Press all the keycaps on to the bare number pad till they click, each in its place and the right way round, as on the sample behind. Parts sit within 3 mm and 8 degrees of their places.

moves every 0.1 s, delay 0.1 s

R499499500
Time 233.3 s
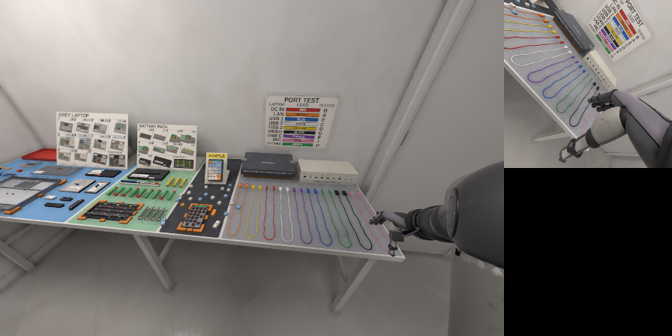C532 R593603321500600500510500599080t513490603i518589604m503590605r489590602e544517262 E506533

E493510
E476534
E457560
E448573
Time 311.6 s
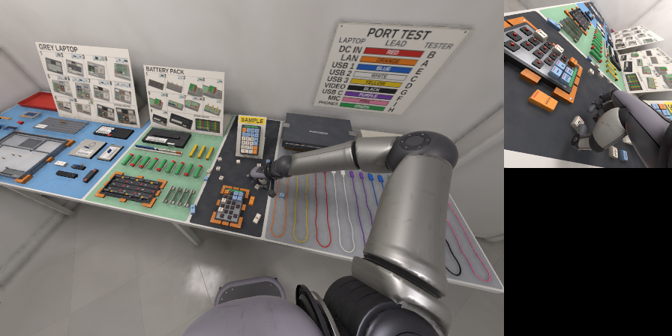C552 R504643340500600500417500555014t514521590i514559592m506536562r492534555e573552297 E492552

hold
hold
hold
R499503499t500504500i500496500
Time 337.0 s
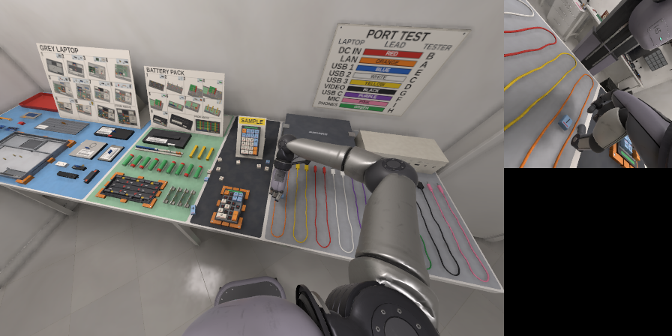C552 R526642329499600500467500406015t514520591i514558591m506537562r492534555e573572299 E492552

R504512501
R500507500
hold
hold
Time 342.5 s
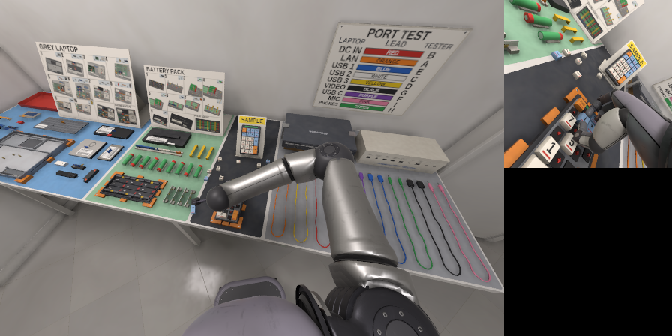C552 R478642326500600500518500598006t515525591i515551592m506537556r492535550e544569309 E492552

R500500499t500502499i501497499
R500500500499500500500t500499500i500499500
R500496500496500500500t500498500i500502500
R500491499492500501500t500497501i500503500
R501490494489500502500t499496500i499505500
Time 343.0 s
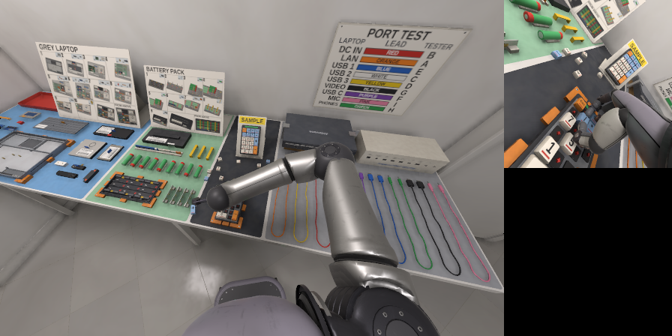C552 R478642326500600499518501598007t515524591i515551592m506537556r492535550e545569309 E492552

R503492488489500502500i499506500m500500503r500499502
R502496489492500502500t499499499m500500505r500499504
R501498494496500501500r500499504
Ri500501499m499500504r500500503
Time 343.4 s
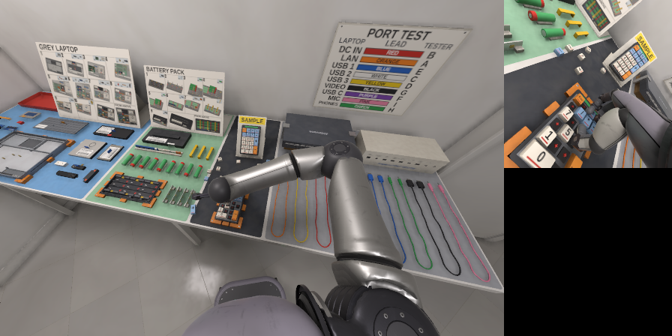C552 R479639323498599486518514597014t514520591i514557592m506537558r492534552e548568309 E492552

Rr500500502
hold
R499499499r500500501
R497500496
R494501493
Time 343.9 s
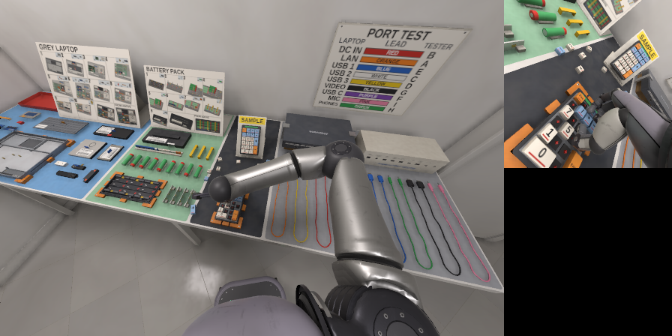C552 R479639322497599485517515597014t514521590i514558591m505537562r492534555e548567308 E492552

R495503493
R497504496
R499505498
R499505499
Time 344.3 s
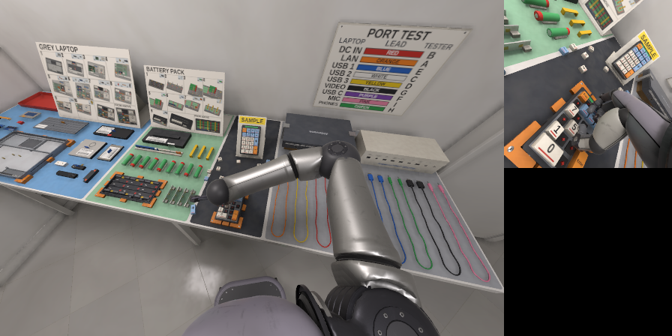C552 R478640321497599485517515597014t514521590i514558591m505537562r492534555e547568309 E492552

R499506499
R499507499i500500501
R500509499e500508499
R500511499
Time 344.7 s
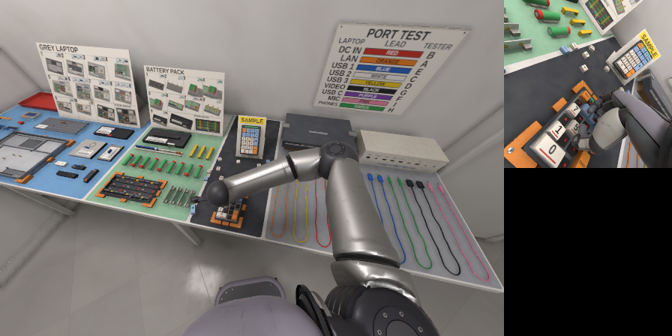C552 R478641321497599486518514597013t514521590i514557590m505537562r492534555e546569309 E492552

R500511498i499502503
R499510498
Ri499504505
hold
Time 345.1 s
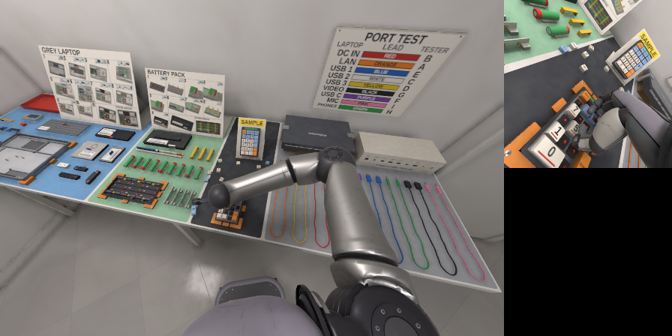C552 R478644322497599487518513598012t514521590i515555588m505537562r492534555e546572309 E492552

Ri498505506
R499508497i499505505
R498500497499499499500i498506506
R498491497502499498500i498507506
R498485497508500498500i498507506
R499483499512500498500i499505503
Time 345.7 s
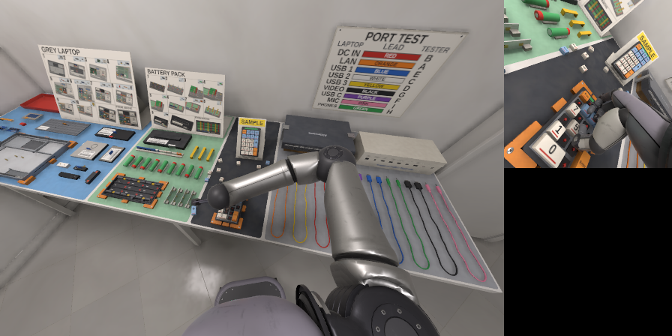C552 R478643321498599488517512598014t514521590i514558593m505537562r492534555e546571309 E492552

R497487505510500498500i500498498
R494493515i501496496
R489498532502500499500e493501501
R484499548e490503501
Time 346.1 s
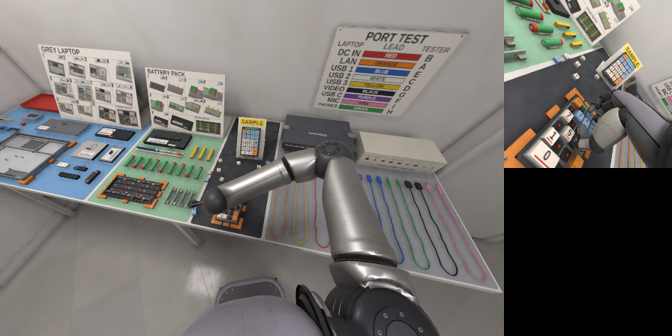C552 R477638323500600500518500598015t514521590i514560593m505537562r492534555e543568309 E492552

R480500562500499500500e483504501
R478500570i500499500
R478504568
R480508560501499501500e468516498
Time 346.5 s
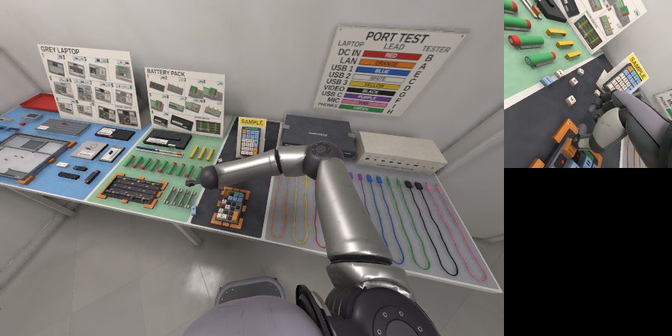C552 R471638344501600499517501599014t514521590i514559592m505537562r492534555e537569309 E492552

R486513543
R491514527
R495510513501499500500
R498504505
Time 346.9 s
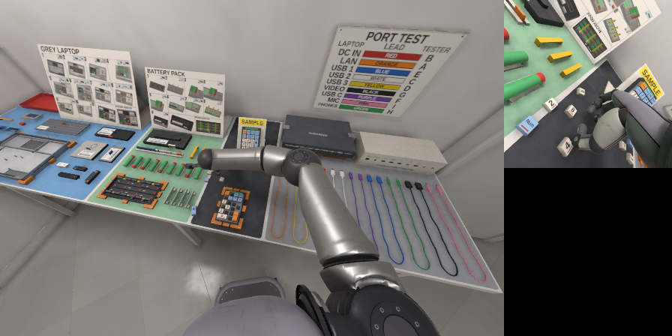C552 R465643361500600499516501599014t514521590i514558592m505537562r492534555e528575308 E492552

hold
hold
R494504502501500501500
R490507505
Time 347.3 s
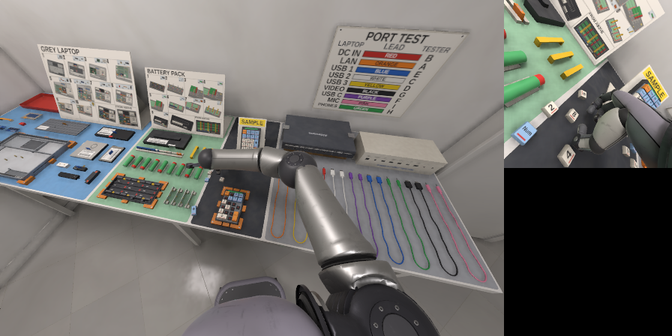C552 R465644363500600500516500599014t514521590i514558592m505537562r492534555e526575308 E492552

R490509504
R495508502
hold
R500502499
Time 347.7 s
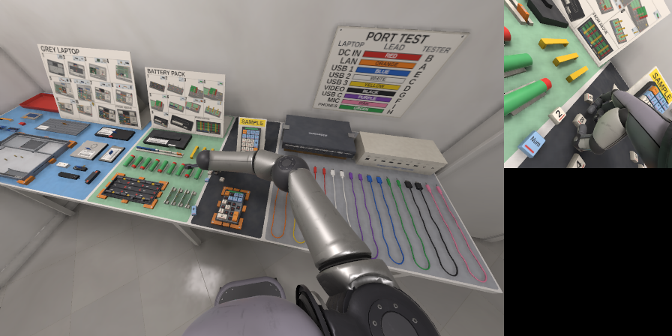C552 R462647364500600500516500599014t514521590i514558592m505537562r492534555e522578307 E492552

hold
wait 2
R500502499t501504501i501495500
R499505499
R499505499499500500500i501495500
